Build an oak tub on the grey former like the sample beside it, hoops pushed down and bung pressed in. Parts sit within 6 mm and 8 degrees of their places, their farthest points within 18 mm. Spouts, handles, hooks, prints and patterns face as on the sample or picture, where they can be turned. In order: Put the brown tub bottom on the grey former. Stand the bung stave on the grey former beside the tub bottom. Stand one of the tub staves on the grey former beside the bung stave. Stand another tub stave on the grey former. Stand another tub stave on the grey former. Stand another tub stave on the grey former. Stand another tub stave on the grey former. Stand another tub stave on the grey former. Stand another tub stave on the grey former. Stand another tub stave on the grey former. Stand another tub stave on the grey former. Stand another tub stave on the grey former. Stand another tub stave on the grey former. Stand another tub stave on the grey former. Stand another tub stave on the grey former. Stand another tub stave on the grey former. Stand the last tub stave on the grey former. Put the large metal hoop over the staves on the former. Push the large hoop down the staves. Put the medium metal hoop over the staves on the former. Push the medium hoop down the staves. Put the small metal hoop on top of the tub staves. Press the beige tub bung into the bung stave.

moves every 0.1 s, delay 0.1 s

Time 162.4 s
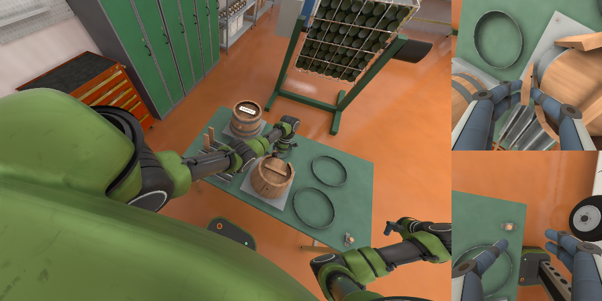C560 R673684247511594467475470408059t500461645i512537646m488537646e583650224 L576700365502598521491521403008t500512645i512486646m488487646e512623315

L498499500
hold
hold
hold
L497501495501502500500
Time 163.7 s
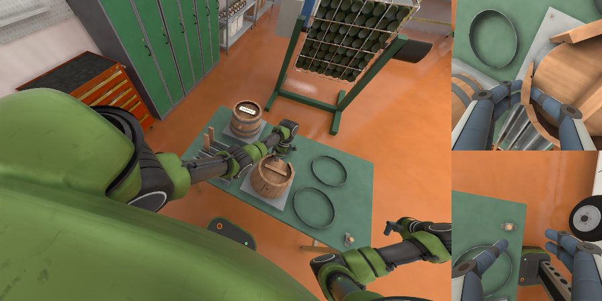C560 R673684247511594467475470408059t500461645i512537646m488537646e583650224 L575702361502598522488522403008t500512645i512487646m488487646e509628312

L498501498
hold
hold
hold
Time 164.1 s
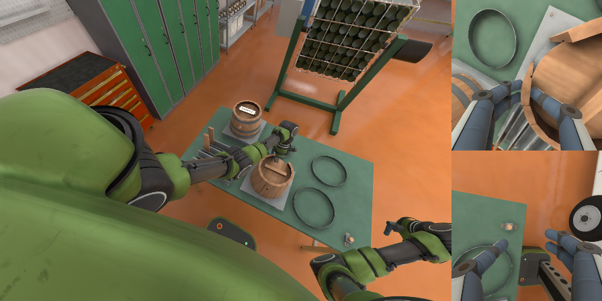C560 R673684247511594467475470408059t500461645i512537646m488537646e583650224 L575703360502597523488523403010t500513645i512486646m488487646e509628311

Lt500495498i500505498m500505498
L499498499t500501500i500501500m500501500
L499497499t500501500i500498500m500498500
L499496499t500502500i500497500m500497500
L498490499t500503500i500496500m500496500
L496482499500498500500t500506500i500495500m500495500
L488472503501492499500i500497500
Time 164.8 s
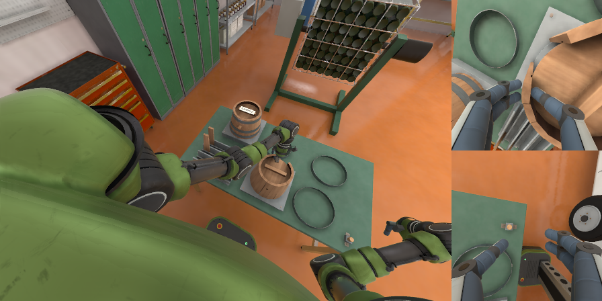C560 R673684247511594467475470408059t500461645i512537646m488537646e583650224 L575701360502597523488523403016t500516645i512483646m488484647e509629311

L477466509501483499500
L460470518502469500500
L444479525502458501500t500501500
L431490529502450501500
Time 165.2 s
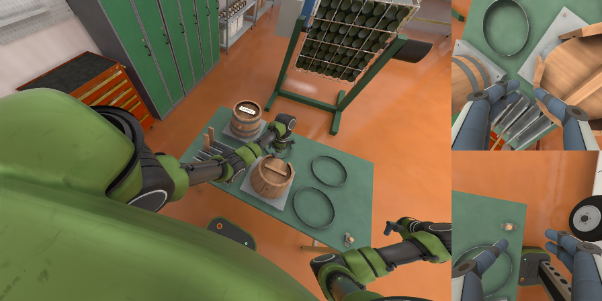C560 R673684247511594467475470408059t500461645i512537646m488537646e583650224 L566692364498597524510524404023t500520645i512481646m488480647e503634310

L425497530502446501500
L422500529501444501500
L422501529501443502500
L421501528501443502500
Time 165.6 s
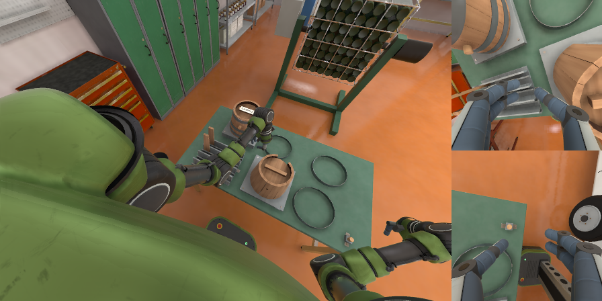C560 R673684247511594467475470408059t500461645i512537646m488537646e583650224 L539690375481596518569526433023t500521645i512481646m488480647e486642308

L421501528501442502500
L420501528501442501500
L420501528500442501500
L420501528500442501500
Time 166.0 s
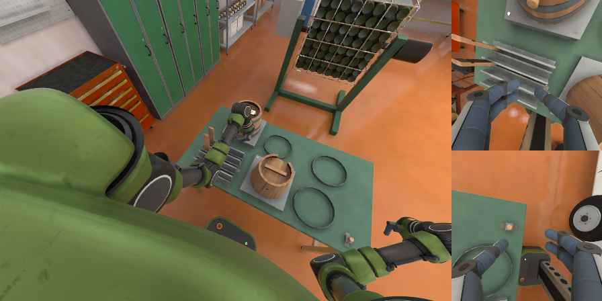C560 R673684247511594467475470408059t500461645i512537646m488537646e583650224 L516691383473596504594528482023t500521645i512481646m488480647e478645308

L420501528500441501500
L419501527501441501500
L420503527501442501500
L423509526501444501500
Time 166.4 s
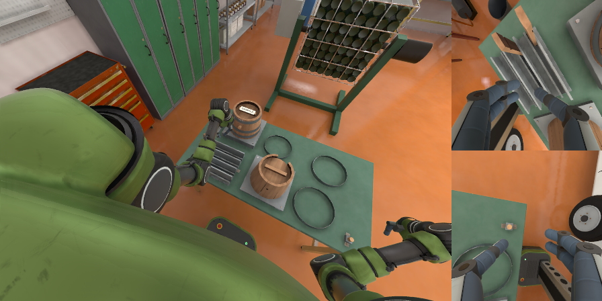C560 R673684247511594467475470408059t500461645i512537646m488537646e583650224 L490691392475596486585528544023t500521645i512481646m488480647e469646309

L429516525501449501500
L447525519501462501500
L467530512501477501500
L484528504500489501500
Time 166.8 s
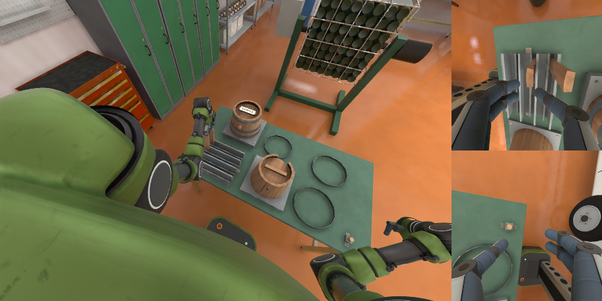C560 R674684247511594467475470408059t500461645i512537646m488537646e584650224 L469697400486596475550529582023t500521645i512481646m488480647e462645313

L494522500
L498512498
hold
hold
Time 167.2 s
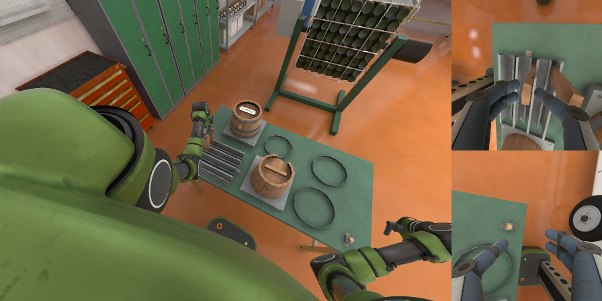C560 R674684247511594467475470408059t500461645i512537646m488537646e583650224 L466704400487596474544529585023t500521645i512481646m488480647e460645313

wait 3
L500500499
L501500499
hold
hold
